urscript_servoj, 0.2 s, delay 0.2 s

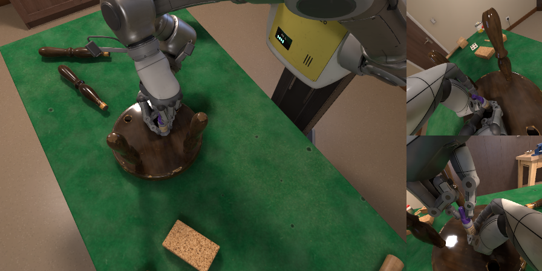R joints 68 56 -58 123 -138 57 -61, 574 3 43, 14 76 -63, 99 -17 1, 3, tips 17 40 132, 18 69 135, 7 48 68, -11 46 60. L joints 133 21 -114 91 129 -93 164, 577 7 107, 0 0 -100, 4 -100 0, 2, tips 16 -38 134, 18 -64 134, 7 -48 68, -11 -46 60. Torso joints 579. Camera 698 327 640, -29 -37 -88, -83 56 4
servoj([1.1843, 0.9715, -1.0048, 2.1553, -2.4168, 0.9865, -1.0620]) # right
rq_move(248) # right
set_thumb([0.017, 0.040, 0.132]) # right
set_index([0.018, 0.069, 0.135]) # right
set_middle([0.007, 0.048, 0.068]) # right
set_ring([-0.011, 0.046, 0.060]) # right
servoj([2.3164, 0.3604, -1.9969, 1.5968, 2.2584, -1.6148, 2.8660]) # left
rq_move(251) # left
set_thumb([0.016, -0.038, 0.134]) # left
set_index([0.018, -0.064, 0.134]) # left
set_middle([0.007, -0.048, 0.068]) # left
set_ring([-0.011, -0.046, 0.060]) # left
set_torso([0.579])

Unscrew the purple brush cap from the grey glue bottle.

servoj([1.1775, 0.9627, -1.0160, 2.1449, -2.4193, 0.9883, -1.0653]) # right
rq_move(255) # right
set_thumb([0.022, 0.078, 0.111]) # right
set_index([0.026, 0.023, 0.109]) # right
set_ring([-0.011, 0.046, 0.061]) # right
servoj([2.3318, 0.4251, -1.9783, 1.7614, 2.0692, -1.5115, 2.7062]) # left
rq_move(245) # left
set_thumb([0.016, -0.036, 0.134]) # left
set_index([0.018, -0.067, 0.134]) # left
set_torso([0.578])
